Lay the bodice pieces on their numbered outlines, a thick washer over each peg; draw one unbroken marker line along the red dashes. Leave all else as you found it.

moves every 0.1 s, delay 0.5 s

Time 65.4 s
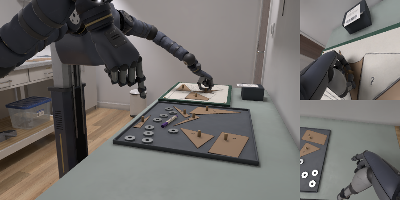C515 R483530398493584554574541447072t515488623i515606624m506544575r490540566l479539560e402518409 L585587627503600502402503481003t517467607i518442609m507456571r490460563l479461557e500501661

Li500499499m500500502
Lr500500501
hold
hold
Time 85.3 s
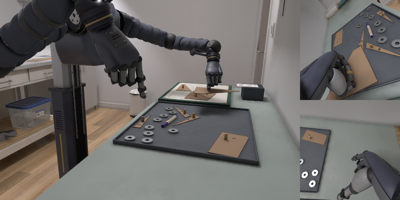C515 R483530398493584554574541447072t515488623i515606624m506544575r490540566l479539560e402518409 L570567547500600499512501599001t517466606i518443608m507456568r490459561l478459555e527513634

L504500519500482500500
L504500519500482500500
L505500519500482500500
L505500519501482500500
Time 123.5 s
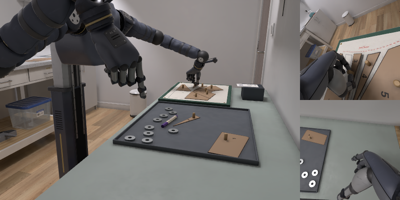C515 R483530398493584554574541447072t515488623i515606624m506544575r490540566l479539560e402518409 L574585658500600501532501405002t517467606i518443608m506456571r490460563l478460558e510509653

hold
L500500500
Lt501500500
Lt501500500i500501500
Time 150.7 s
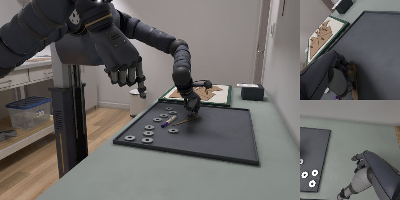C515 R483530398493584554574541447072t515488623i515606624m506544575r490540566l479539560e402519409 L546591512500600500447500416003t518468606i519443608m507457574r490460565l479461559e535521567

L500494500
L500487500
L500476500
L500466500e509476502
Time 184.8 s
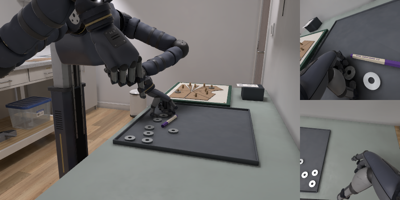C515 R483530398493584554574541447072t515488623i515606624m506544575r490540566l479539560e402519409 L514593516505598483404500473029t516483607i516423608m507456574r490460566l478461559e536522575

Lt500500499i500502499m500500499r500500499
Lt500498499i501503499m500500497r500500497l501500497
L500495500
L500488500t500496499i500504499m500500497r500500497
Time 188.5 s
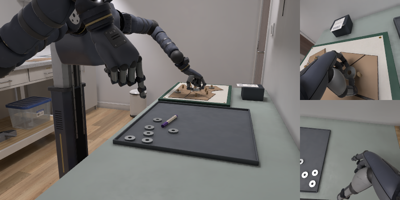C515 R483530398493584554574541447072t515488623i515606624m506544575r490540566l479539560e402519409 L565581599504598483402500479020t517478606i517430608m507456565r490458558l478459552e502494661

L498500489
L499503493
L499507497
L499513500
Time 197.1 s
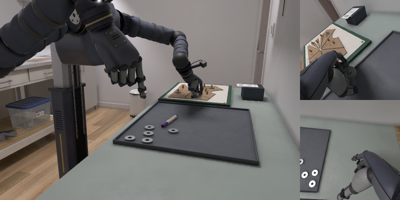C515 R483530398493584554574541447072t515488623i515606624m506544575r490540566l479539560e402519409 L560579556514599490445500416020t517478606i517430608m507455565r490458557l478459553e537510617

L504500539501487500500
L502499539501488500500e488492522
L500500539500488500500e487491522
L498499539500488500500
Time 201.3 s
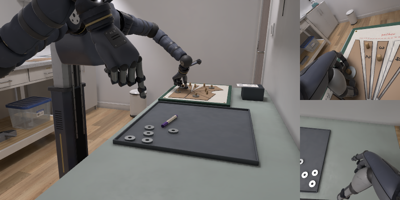C515 R483530398493584554574541447072t515488623i515606624m506544575r490540566l479539560e402519409 L553589650516598507540500408025t517481607i517426608m507455565r490458557l478459553e502497661

L502480493500502500500r500500502l500500502
L506486482500506500500m500500501
L509493471500509500500r500500502l500500502
L512498459500512500500r500501501e522505487
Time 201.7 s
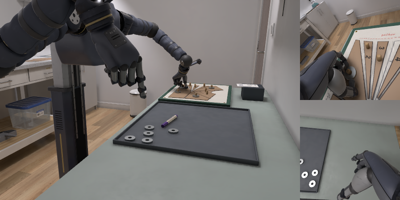C515 R483530398493584554574541447072t515488623i515606624m506544575r490540566l479539560e402519409 L553587650516598507540500408025t516481606i517426608m507456572r490459562l479461556e501497661

L514500450500515500500r500501501e526507483
L514499448501516500500
L511501448500516501500
L510500448500516500500
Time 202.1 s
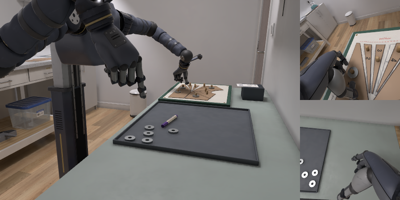C515 R483530398493584554574541447072t515488623i515606624m506544575r490540566l479539560e402519409 L555581644517598506534500406031t516485607i516421608m507456574r490459564l478461559e502497661

L508500449500516500500
L507500450500516500500
L506500450500516500500e522507475
L505500450499516500500e522504473
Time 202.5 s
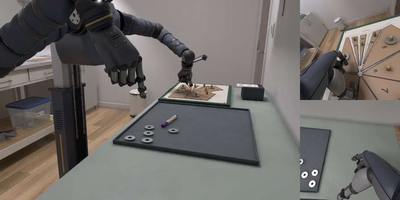C515 R483530398493584554574541446072t515488623i515606624m506544575r490540566l479539560e402518409 L560580623517598503512500401031t516485607i516421608m507456574r490459566l478461560e514501652

L503500451499516500500
L501500452500516500500
L500500452500517499500
L499500453499516499500
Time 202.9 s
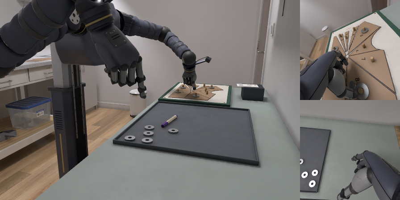C515 R483530398493584554574541446072t515488623i515606624m506544575r490540566l479539560e402519409 L564580600517599498488501401031t516485607i516421608m507456574r490459566l478461560e524505641

L498500454499516500500e514503471
L497500454500516500500e514500470
L495500454500516500500
L493500455500516500500
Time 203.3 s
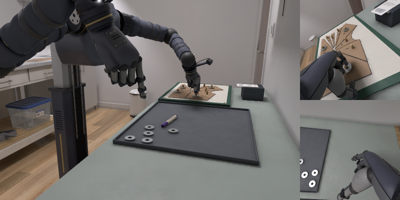C515 R483530398493584554574541447072t515488623i515606624m506544575r490540566l479539560e402519409 L565580578516599494464500407031t516485607i516421608m507456574r490459566l478461560e532508629

L492500456500517500500
L490500456499517500500e507501471
L489500456499516500500e506501470
L488499457500516500500e505501470
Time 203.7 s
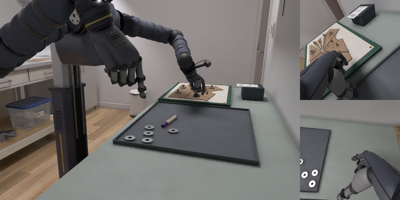C515 R483530398493584554574541446072t515488623i515606624m506544575r490540566l479539560e402518409 L563580555514599490440500420031t516485607i516421608m507456574r490459566l478461560e537510615

L486500458500516500500e503502470
L484500458500516500500e502501471
L483500459499516500500e501501471
L482499459499516500500e500501472
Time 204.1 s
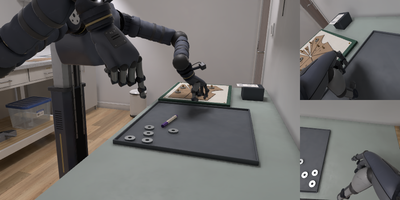C515 R483530398493584554574541446072t515488623i515606624m506544575r490540566l479539560e402519409 L559580538511598487424500435031t516485607i516421608m507456574r490459566l478461560e540511602

L481499460500516500500e499500472
L479500460500516500500e498499471
L477500460499516500500
L476499461499516500500
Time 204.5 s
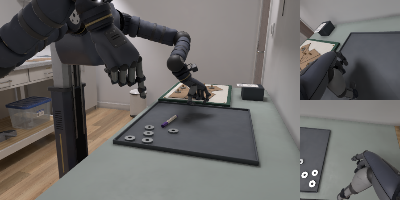C515 R483530398493584554574541446072t515488623i515606624m506544575r490540566l479539560e402519409 L552581519508599485410500456031t516485607i516421608m507456574r490459566l478461560e541511589

L475500462500516500500
L473500462500516500500e493499471
L472500463500516500500e492497471
L473500466499515500500e492499475
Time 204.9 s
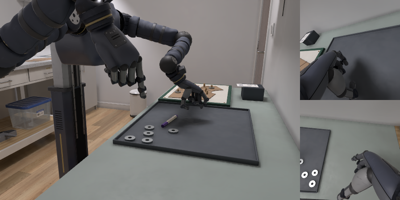C515 R483530398493584554574541446072t515488623i515606624m506544575r490540566l479539560e402519409 L543581501504599483402500479031t516485607i516421608m507456574r490459566l478461560e540512576

L475502470499514500500e491502478
L481507478500510500500e492504483
L487513486500506500500
L494514494499503500500
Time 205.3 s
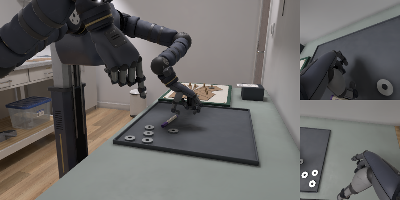C515 R483530398493584554574541446072t515488623i515606624m506544575r490540566l479539560e402518409 L531580484499599483400500504031t516485607i516421608m507456574r490459566l478461560e537512563

L499511499
L500507501
L500502501500500500500
L500500500
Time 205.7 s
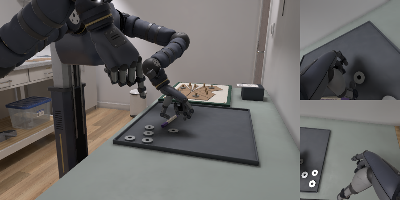C515 R483530398493584554574541447072t515488623i515606624m506544575r490540566l479539560e402519409 L521583472497599484402500521031t516485607i516421608m507456574r490459566l478461560e533514555

hold
L500501500
L500506500
L500511500
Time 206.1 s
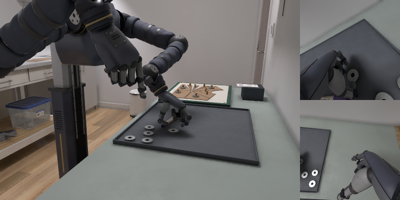C515 R483530398493584554574541447072t515488623i515606624m506544575r490540566l479539560e402519409 L520587471496598483403500523031t516485607i516421608m507456574r490459566l478461560e532516555

L500513500e496512502
L500513500e495517504
L500508500e496513504
L500503500
hold
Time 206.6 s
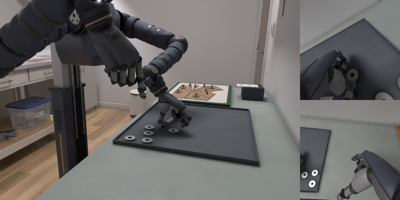C515 R483530398493584554574541447072t515488623i515606624m506544575r490540566l479539560e402519409 L521589471496598483403500523031t516485607i516421608m507456574r490459566l478461560e531517555

Lt501497499i501504499
Lt501496499i501505499
L501501501500500500500t501495500
Lt500495500i500505500
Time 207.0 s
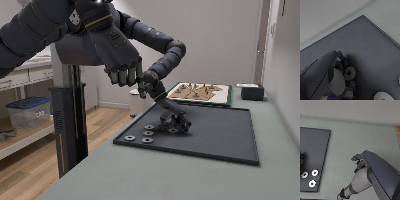C515 R483530398493584554574541447072t515488623i515606624m506544575r490540566l479539560e402518409 L520593471496598483403500523031t515484607i516421608m507456574r490459566l478461560e530522556

Lt500496500i500505500
hold
Lt500502500i500501500
Lt500500499i500502499m500500499r500500499l501500499
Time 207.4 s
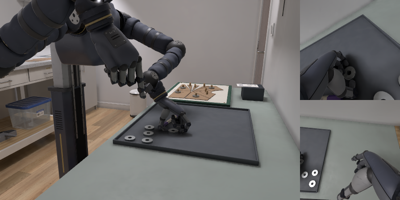C515 R483530398493584554574541447072t515488623i515606624m506544575r490540566l479539560e402519409 L520593471496598483403500523026t516482606i517425607m507456574r490459566l478461560e530522556

Lt500498499i500503499m500500497r500500497l501499497
L500494500t500497499
L499486500t500496500i500504500m500500497r500500497l501500497
L500476500m500500497r500500497l500500498
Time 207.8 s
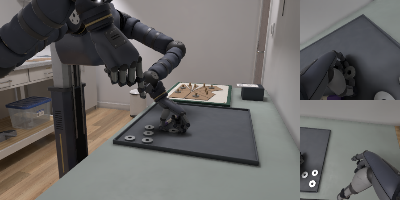C515 R483530398493584554574541447072t515488623i515606624m506544575r490540566l479539560e402519409 L521593471496598483403500523022t516479606i517429607m507456574r490459566l478461560e530522556

L501470501i501505499m500500497l500500498e507484501
L504474506500499500500t501496499m500500497r500500497l500499498e508484504
L507483513500497500500m500500497r500499497l501499498
L514493524500494500500
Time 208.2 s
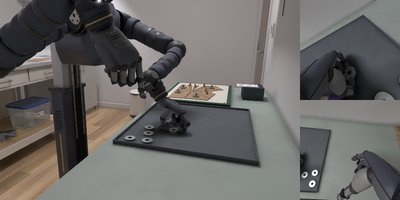C515 R483530398493584554574541447072t515488623i515606624m506544575r490540566l479539560e402519409 L520590471496598483403500523020t516478606i517429607m507456571r490459563l479460557e530521556

L521498535500492500500m500499498l500499498
L525500542500490500500e512496536
L526500545500490500500e511494538
L525500546500489500500e509495540
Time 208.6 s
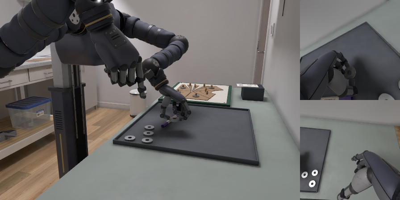C515 R483530398493584554574541447072t515488623i515606624m506544575r490540566l479539560e402519409 L522580474497598483402500521020t517478607i517430608m507456567r490459559l479460554e534515559

L525500546501489500500e506497541
L524500547501489500500e504495541
L523500547500489501500e502494542
L523500547500489500500e499495541
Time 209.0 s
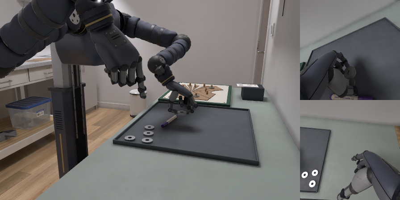C515 R483530398493584554574541447072t515488623i515606624m506544575r490540566l479539560e402519409 L533579491499598482400500507020t517478607i517430608m507455565r490459558l478459552e539514574

L522500547501490500500e497494541
L521500548501490500500e495492541
L521500548500489500500e492494541
L521500549500489500500e490492540
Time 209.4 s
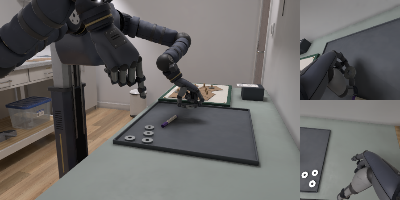C515 R483530398493584554574541447072t515488623i515606624m506544575r490540566l479539560e402519409 L544579511502598482400500490020t517478607i517430608m507455565r490459558l478459552e541512592

L520500549500489500500e488492539
L519499549500489500500e486492537
L518499550501489500500e484493536
L518500550501489500500e483491535
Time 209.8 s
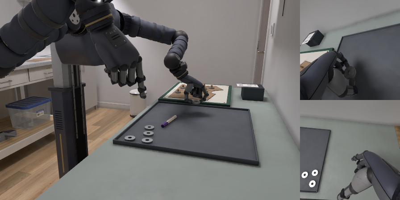C515 R483530398493584554574541447072t515488623i515606624m506544575r490540566l479539560e402519409 L554579532505598483403500474020t517478607i517430608m507455565r490459558l478459552e539509611

L517500550500489500500e482490532
L517500550500489500500e481491530
L516499551500489500500e480491528
L515499551500489500500
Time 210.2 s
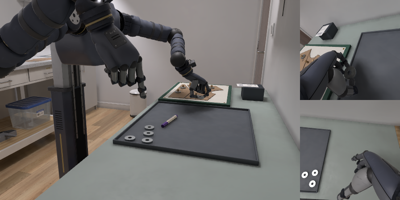C515 R483530398493584554574541447072t515488623i515606624m506544575r490540566l479539560e402519409 L563579554507598484409500459020t517478607i517430608m507455565r490459558l478459552e533506628

L515499551500489500500
L514500552501489500500
L513500551501490499500
L512500547500490499500
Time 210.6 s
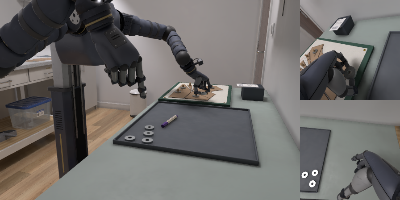C515 R483530398493584554574541447072t515488623i515606624m506544575r490540566l479539560e402519409 L570579576509598485417500444020t517478607i517430608m507455565r490459558l478459552e524502641

L510501542500491500500
L507504531500494500500
L504506519500496500500
L502504508
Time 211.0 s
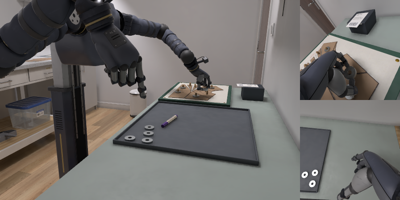C515 R483530398493584554574541447072t515488623i515606624m506544575r490540566l479539560e402519409 L577579599512599488427500431020t517478607i517430608m507455565r490459558l478459552e515499651

hold
hold
L499500500
hold
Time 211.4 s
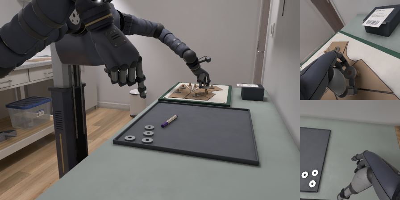C515 R483530398493584554574541447072t515488623i515606624m506544575r490540566l479539560e402519409 L580581613513598488434500424020t517478607i517430608m507455565r490459558l478459552e511498655

hold
L502499495e505499496
L504499490e509500493
L505500488e510501492
L505500489
L503503494
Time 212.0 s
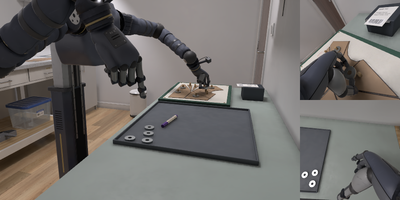C515 R483530398493584554574541447072t515488623i515606624m506544575r490540566l479539560e402519409 L581582614513598489435500424020t517478607i517430608m507455565r490459558l478459552e511498655

L501507498
L500512500
L499515500
L500513500
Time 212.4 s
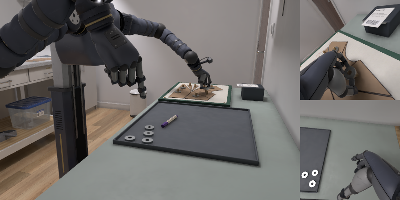C515 R483530398493584554574541447072t515488623i515606624m506544575r490540566l479539560e402518409 L582582609513598489435500424020t517478607i517430608m507455565r490459558l478459552e514499652

L500509500t499497499r500499500
L500505500t500499500i500501500
Lt500501500i500499500r500501500
Lt500503500i500498500r500501500
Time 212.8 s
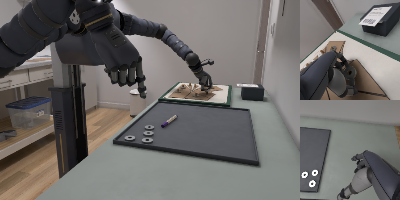C515 R483530398493584554574541446072t515488623i515606624m506544575r490540566l479539560e402518409 L583585609513599489435500424020t517478607i517430608m507455565r490459558l478459552e516500650

Lt500504500i500497500
hold
L500499500t500501500
L499494500t500499500m500500502r500500502l500501501
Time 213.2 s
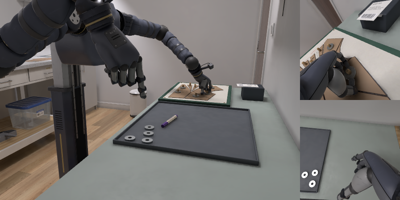C515 R483530398493584554574541447072t515488623i515606624m506544575r490540566l479539560e402518409 L583589608513598489435500424021t517478607i517429608m507455565r490458558l478459552e517502650

L500488500t499503500i499495499m500501505l501502503
L500482497500501500500t499503501i499495500m500500506l500501505
L499480492500502500500m500500505r500500502l500501504
L497486481500504500500m500500504l500500503
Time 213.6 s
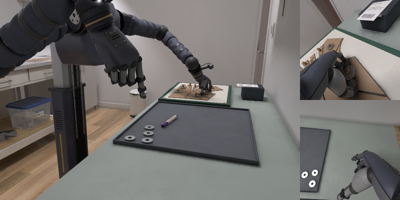C515 R483530398493584554574541447072t515488623i515606624m506544575r490540566l479539560e402519409 L583589608513598489435500424026t517482607i517426608m507455565r490459558l478459552e517501650

L494494470500507500500r500500502l501501502e511499490
L492498459500509500500r500500502l501500502
L490499453500510500500m500500501r500500502
L487501450500512500500r500500502l500500501
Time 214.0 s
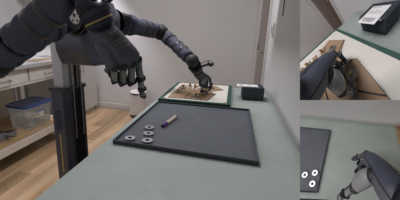C515 R483530398493584554574541447072t515488623i515606624m506544575r490540566l479539560e402518409 L583583607513598488434500425030t516484607i516422608m507456570r490459560l478460556e515499651

L486501451500512500500r500500502l500500501
L485500452500511500500r500500502e518504478
L483500453500511500500
L482500454500512500500r500501501
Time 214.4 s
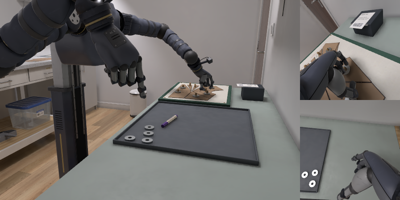C515 R483530398493584554574541446072t515488623i515606624m506544575r490540566l479539560e402519409 L580580593512598487426500433031t516485608i516421608m507456573r490459563l479461558e521500646

L481500454499512501500
L480499455500511500500e515506473
L478500456500511500500e515504471
L476500457500512500500e513505470
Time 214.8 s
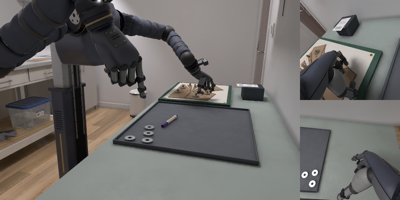C515 R483530398493584554574541446072t515488623i515606624m506544575r490540566l479539560e402519409 L573580571510598486416500447031t516485608i516421608m507456574r490459565l479461560e528503636

L475500457500512500500
L474500458500512500500
L473500459499511500500e508509468
L471500459499511500500e508506466
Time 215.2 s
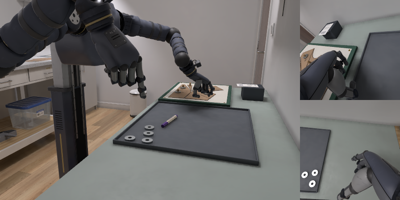C515 R483530398493584554574541446072t515488623i515606624m506544575r490540566l479539560e402519409 L564580551507599484407500462031t516485608i516421608m507456574r490460566l479461560e535506624

L470500460500512501500e506506465
L469500461500512501500e504506464
L468500462500511500500
L466500463500511500500
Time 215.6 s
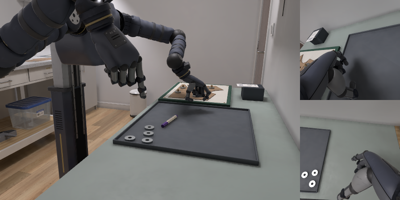C515 R483530398493584554574541446072t515488623i515606624m506544575r490540566l479539560e402519409 L552580533504599483402500479031t516485608i516421608m507456574r490460566l479461560e539510610

L465500463500512500500e498507462
L464500464500512500500e496506461
L462500464499511500500e494506461
L460500465499511500500e491507460
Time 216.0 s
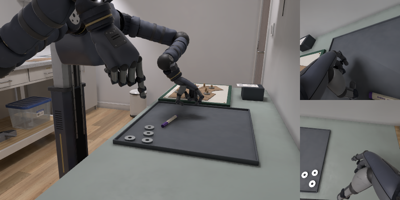C515 R483530398493584554574541446072t515488623i515606624m506544575r490540566l479539560e402519409 L539580515500598483400500497031t516485608i516421608m507456574r490460566l479461560e541513594

L460499467500512500500e489507462
L461499469500511500500e488506464
L463501472499510500500e487505467
L472507480500507500500
